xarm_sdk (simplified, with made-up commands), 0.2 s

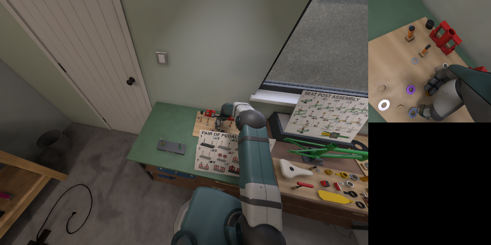R 638 200 43, -47 -15 -87, 83 26 -49, 32, tips 15 23 124, 24 71 126, 7 71 125. Base. Head 25 52. Camera 8 205 858, 56 26 -79, 42 -91 0
arm.set_servo_cartesian([637.6, 199.7, 42.5, -150.7, 0.0, 107.4])
arm.set_gripper_position(288)
arm.move_thumb(15.0, 23.2, 124.2)
arm.move_index(23.7, 70.5, 125.7)
arm.move_middle(6.7, 70.8, 125.1)
base.move(0.0, 0.0, 0.0)
head.move(25.0, 52.0)

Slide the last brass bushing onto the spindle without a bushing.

arm.set_servo_cartesian([636.0, 200.1, 44.0, -150.0, 0.1, 107.9])
arm.set_gripper_position(290)
arm.move_thumb(15.1, 23.4, 124.3)
arm.move_index(23.7, 70.6, 125.7)
arm.move_middle(6.7, 71.0, 125.4)
base.move(-0.1, 0.0, 0.0)
